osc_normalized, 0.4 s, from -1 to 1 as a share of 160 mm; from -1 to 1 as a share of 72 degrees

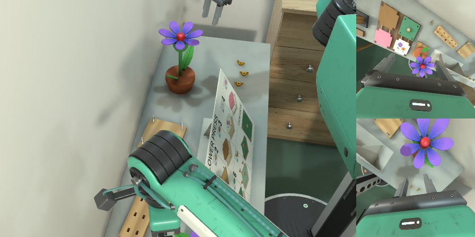R 354 -575 316, 19 11 -98, 52 -85 0, 42. L 599 241 463, 0 0 -100, 0 -100 0, 110. Base. Camera 614 553 1143, -8 -63 -77, -99 13 0

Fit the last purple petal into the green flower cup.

[-0.308, -0.078, 0.058, -0.017, 0.030, -0.002, 0.23, 0.003, 0.001, -0.002, 0.000, 0.000, 0.000, -1.00, 0.000, 0.000, 0.000]
